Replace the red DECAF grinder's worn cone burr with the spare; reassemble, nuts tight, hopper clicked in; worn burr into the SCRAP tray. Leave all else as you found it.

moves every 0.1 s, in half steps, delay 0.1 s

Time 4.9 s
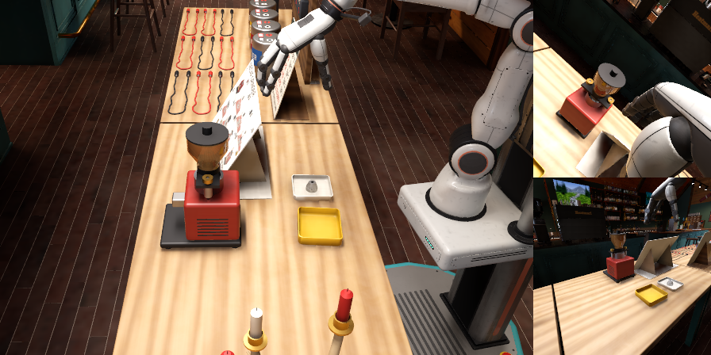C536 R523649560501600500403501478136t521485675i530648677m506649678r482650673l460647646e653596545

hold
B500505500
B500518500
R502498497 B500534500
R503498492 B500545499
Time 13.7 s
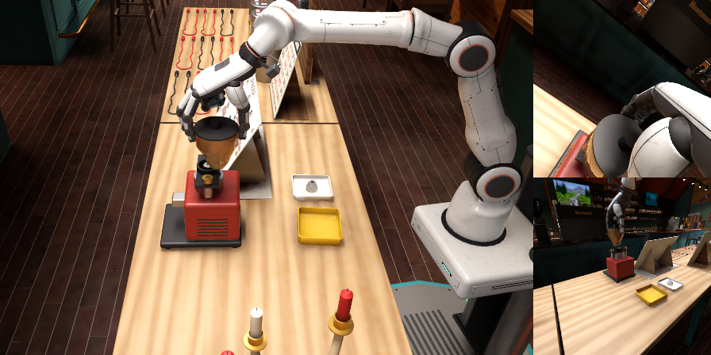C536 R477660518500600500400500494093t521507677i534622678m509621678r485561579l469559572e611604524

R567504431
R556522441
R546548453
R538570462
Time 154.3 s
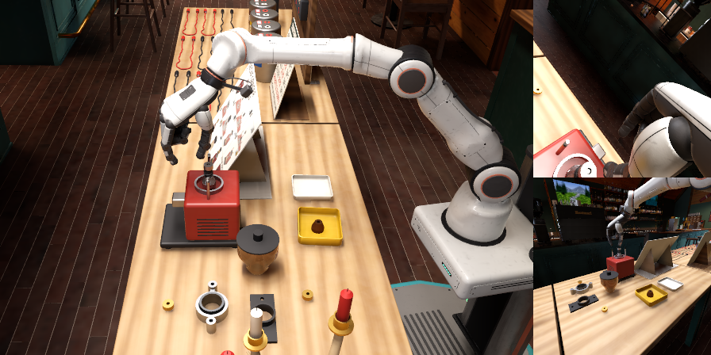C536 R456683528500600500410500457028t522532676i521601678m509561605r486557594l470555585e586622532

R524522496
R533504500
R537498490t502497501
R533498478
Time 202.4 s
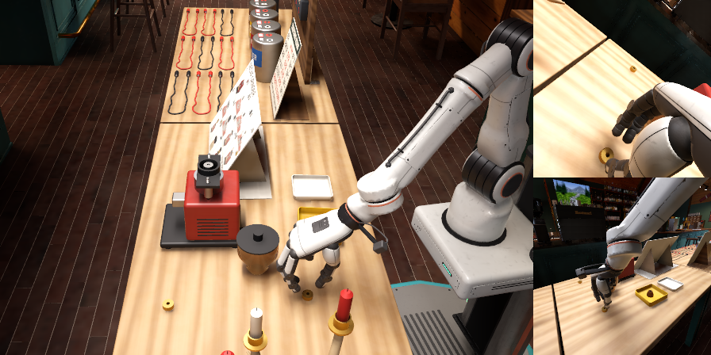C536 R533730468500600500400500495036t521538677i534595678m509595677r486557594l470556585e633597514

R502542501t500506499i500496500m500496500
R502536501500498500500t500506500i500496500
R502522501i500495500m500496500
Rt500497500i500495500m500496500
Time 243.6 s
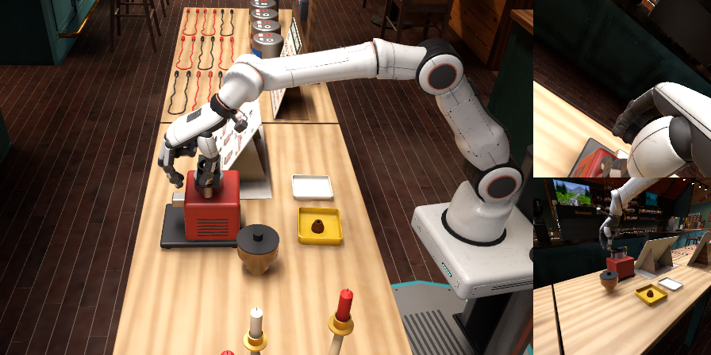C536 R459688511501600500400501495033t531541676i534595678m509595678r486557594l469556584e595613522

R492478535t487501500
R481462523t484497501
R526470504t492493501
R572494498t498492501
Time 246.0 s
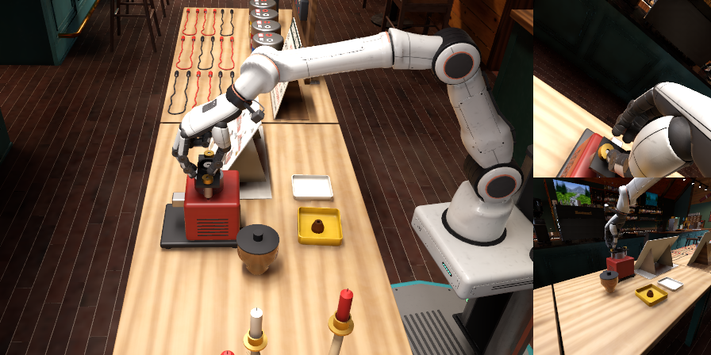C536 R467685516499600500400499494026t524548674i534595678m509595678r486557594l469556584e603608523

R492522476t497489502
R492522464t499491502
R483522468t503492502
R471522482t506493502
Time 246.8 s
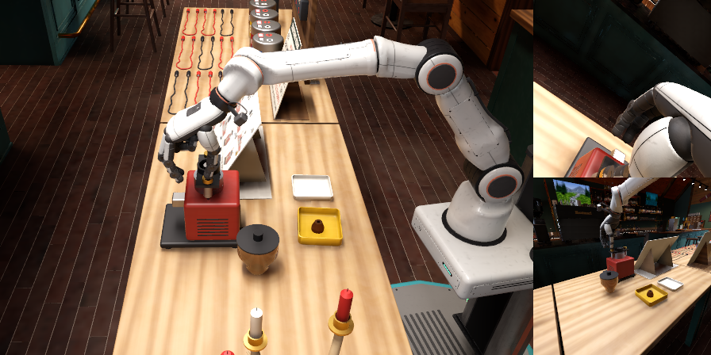C536 R460684512502600500400502494048t523526678i534595678m509595678r486557594l469556584e595614522

R488504526t497513499
R475488510501498506500t492513499
R499484494501486506500t493510498
R537484486502474504500t496503499
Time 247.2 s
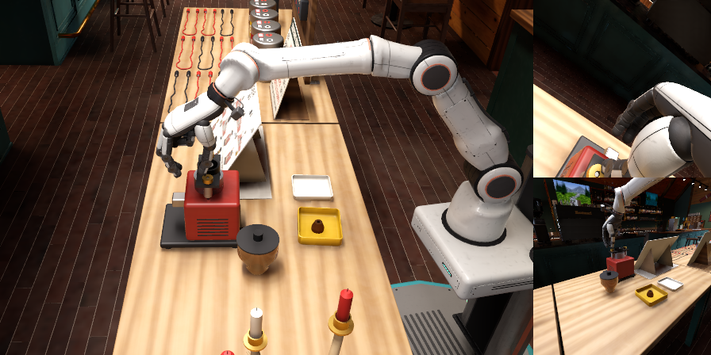C536 R457684516502600500400502494037t525538677i534595678m509595678r486557594l469556584e593615524

R557486484501470503500t498498500
R555492485499470502500
R535504494500470500500t500497500
R518512502498470499500
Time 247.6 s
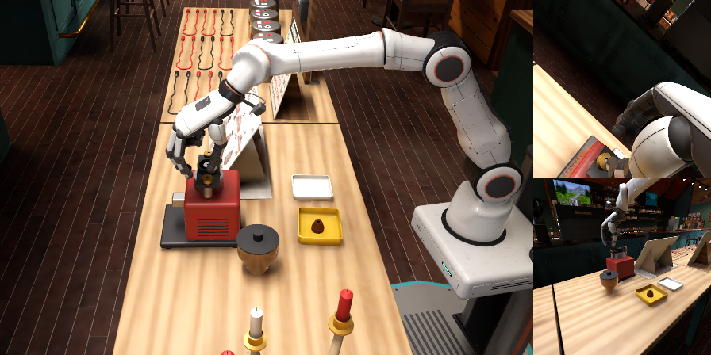C536 R466682513499600501404500474035t521539677i534595678m509595678r486557594l469556584e601609524

R510518506497470498500
R509516508498472499500
R506510506498482499500
hold
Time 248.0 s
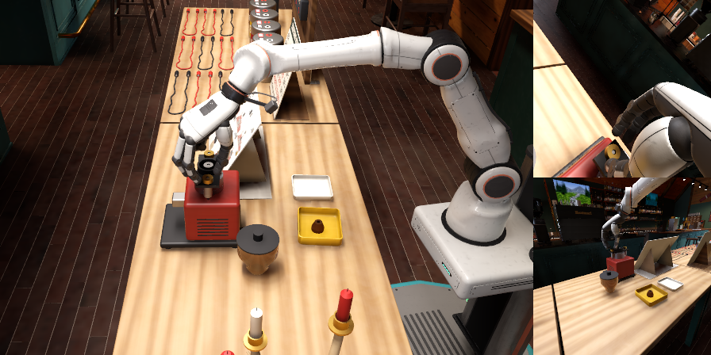C536 R469685514499600501412500453036t521538677i534595678m509595678r486557594l469556584e600610527

hold
hold
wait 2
R502500501
hold
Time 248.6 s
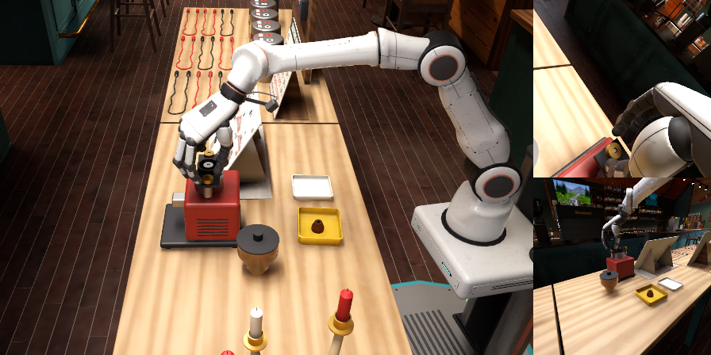C536 R469686514500600500413500450036t521538677i534595678m509595678r486557594l469556584e599611527

hold
hold
R502502501500488500500
R502508501501478498500t500503500i500496500m500498500
R502510501501474498500t500505500i500494500m500495500
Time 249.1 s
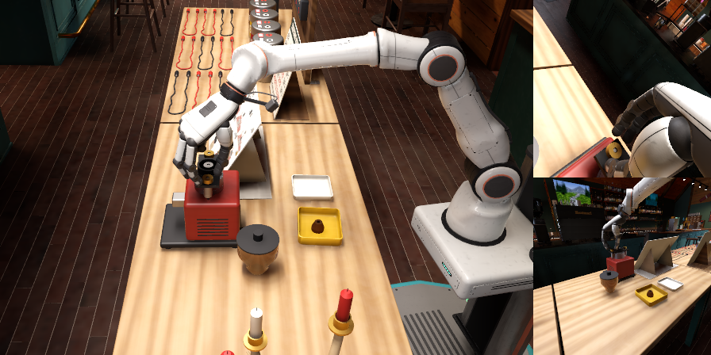C536 R469686514500600500415500447036t521538677i534595678m509595678r486557594l469556584e598611528

R503508499500476500500
R502504501499486502500t500504500i500494500m500495500
Rt500504500i500494500m500495500
Rt500504500i500494500m500495500
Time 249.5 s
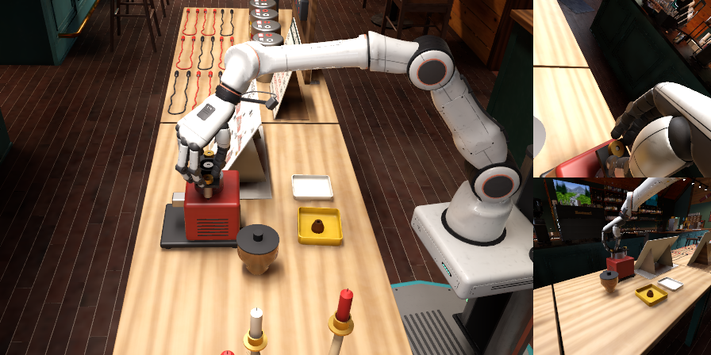C536 R469688514500600500425500434026t521542677i534589678m509590678r486557594l469556584e594614529

Rt500499500i500494500m500495500
Ri499499500m500495500
Rm500495500
Ri499500499m500495500
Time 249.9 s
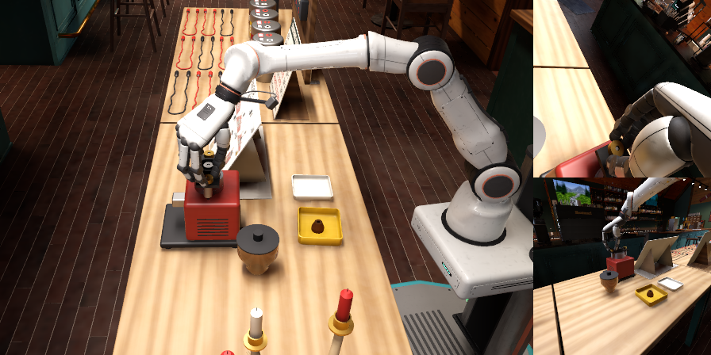C536 R469688514500600500425500434020t521543677i534584679m509584678r486557594l469556584e594615529

Rt500507499i499494499m500498499
Rt502520495i498487496m499493496r500500496l501500497
Rt503531489i497482494m499488493l501501496
R504498500500504500500t503533488i497481493m499486493r500500496
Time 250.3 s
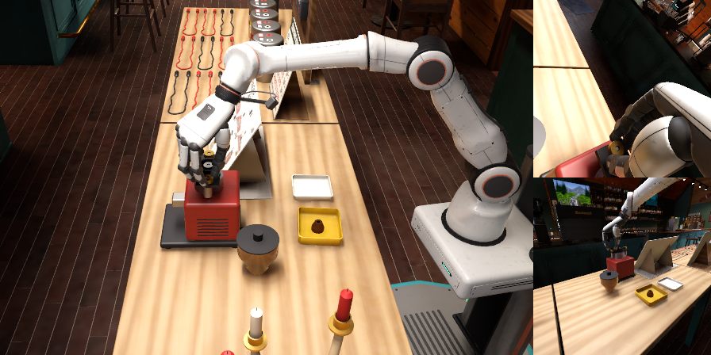C536 R469688514500600500425500434016t522545677i534583679m509581677r486557592l470556583e594615529

R502498501500526500500t502526491i497484494m500489495r500500496l501501496
R502498501500550500500t502524492r500500496
R503498499502558501500t504528491i496483494m499488495r500500496l501501497
R503498499502554501500t506531488i496482493m499486493r499501496l500501497
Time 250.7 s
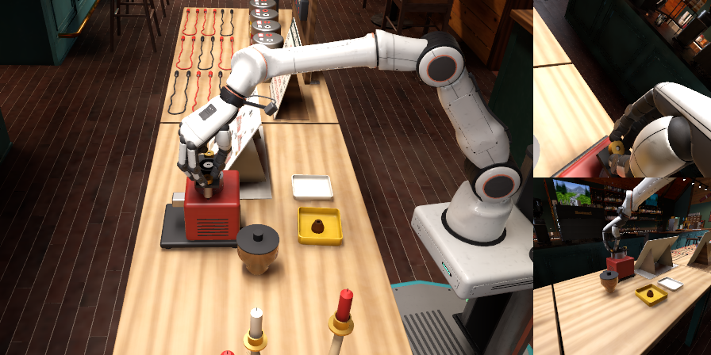C536 R470688514501600500410500455014t519546676i534582678m509581677r486557587l470557578e598611527

R502498501502552501500t507532488i496481493m499485493r499501496l500501497
R502498501502552501500t509532489r500501496l500501497
R502498501502552501500t511532489i496483494r500501497l500501497
R501498503502552501500
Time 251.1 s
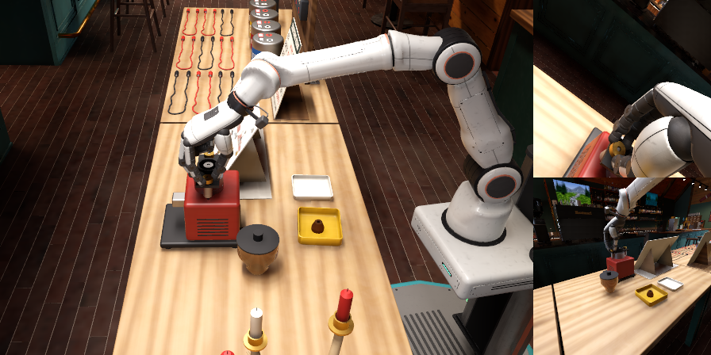C536 R470688513500600499400500494013t513547675i535579678m509583678r486558582l470558574e604607523

R502498504503554499500t517532489i495486494m499483492r499502498
R502496504503542499500
R502496504503522499500t521531489i495485494m498481491
Ri495482493m499486494r500502499
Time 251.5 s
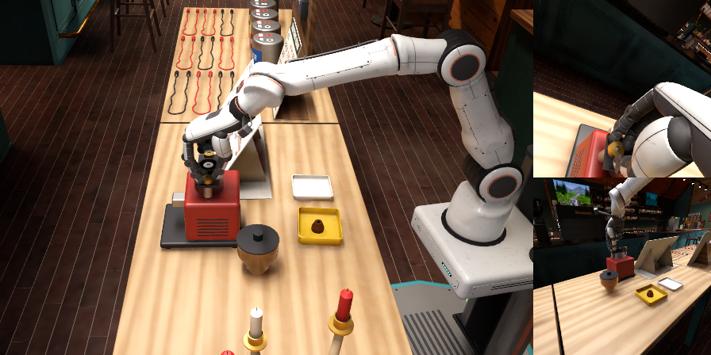C536 R469688514500600500403500526011t512548675i534581678m509580677r486560580l469559573e605607520

Rt521531489m499487494
hold
Rt522532488i496481492
R502498501500500500500
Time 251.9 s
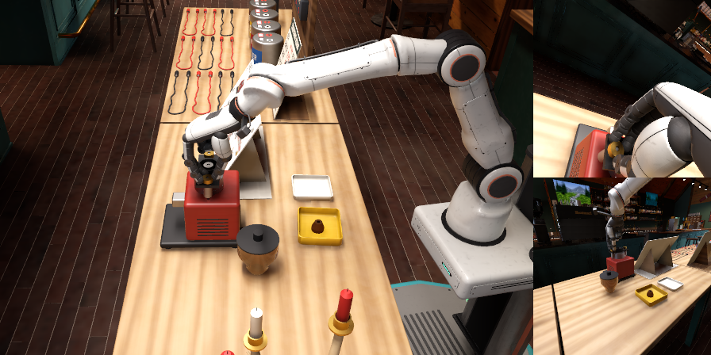C536 R469688514500600500404500526011t512548675i534581678m508579677r486561580l469559573e605607520

hold
Rt523533487m500489494
hold
Rt524533487i494480492
Rt517528490i495483493m499491495
Rt509512497i498493497m499496498
R501496498t500499500i501500500m500501500
Ri500501500
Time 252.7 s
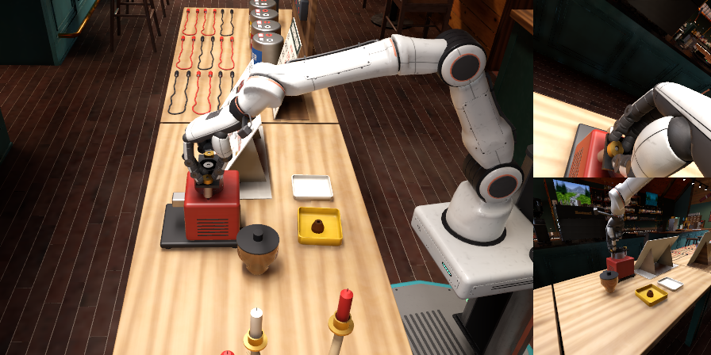C536 R469688515500600500403500525011t513547675i535581678m508578676r486561580l469559573e605607520

Rt501498500i500502500m500502500
Rt502498500i500502500m500502500
R503494499t502496500i500505500m500505500r500500501l500500501
R503478499t506491501i499512500m500514501r500500504l501498505
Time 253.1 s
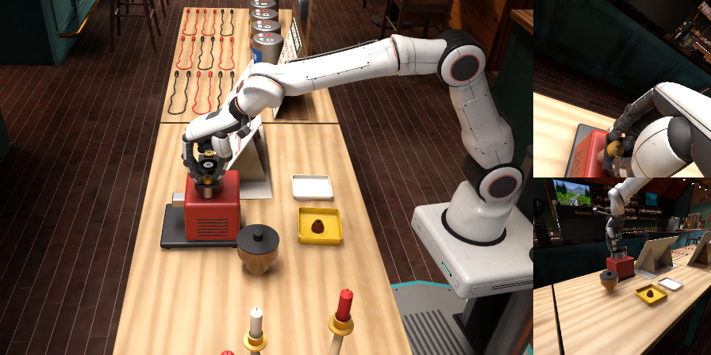C536 R469688514500600500403500526016t512544675i536583678m508580677r486561580l469559573e605607520

R502460501t507490501i498511500m500518501r500499506l500498504
R501458513500492500500t506495501r500497509l501497508
R502470527500482500500t503501500m500504500r500499505
R499484539500476500500m500498500l501499506
